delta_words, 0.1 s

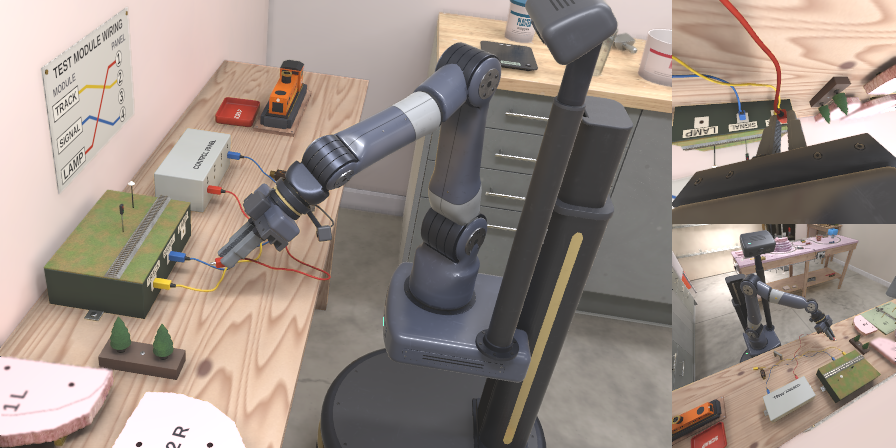R -109 673 921, -67 70 -25, 35 -1 -94, 12. Base. Camera 771, 5 54 84, 100 -10 0

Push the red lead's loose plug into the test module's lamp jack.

R left 6 up 1 away 45 tipaway 1 cw 9 close 12 B500500500
